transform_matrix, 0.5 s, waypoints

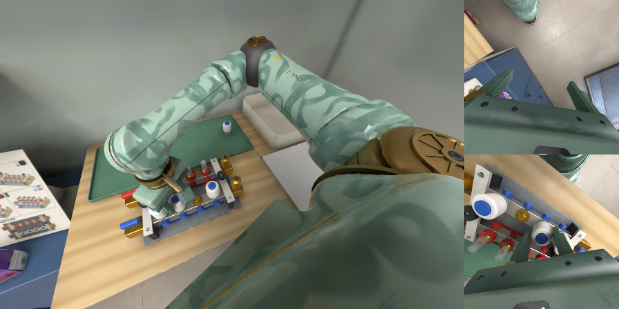R 340 -58 1011, 0 -2 -100, -43 90 -1, 44. L 205 463 1123, 0 1 -100, -50 87 0, 110. Base. Head -42 50. Camera 111 -51 1408, 48 -43 -77, -67 -74 0
right matrix: -0.904 -0.427 -0.003 0.340 -0.427 0.904 -0.016 -0.058 0.009 -0.013 -1.000 1.011; gripper: 0.044
left matrix: -0.866 -0.501 0.005 0.205 -0.501 0.866 0.007 0.463 -0.007 0.004 -1.000 1.123; gripper: 0.110
base: 0.000 0.000 0.000
head: -0.732 0.872

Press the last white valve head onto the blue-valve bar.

right matrix: -0.906 -0.422 -0.008 0.368 -0.422 0.906 -0.017 -0.107 0.014 -0.012 -1.000 1.082; gripper: 0.047
left matrix: -0.866 -0.501 0.005 0.204 -0.501 0.866 0.007 0.463 -0.008 0.004 -1.000 1.123
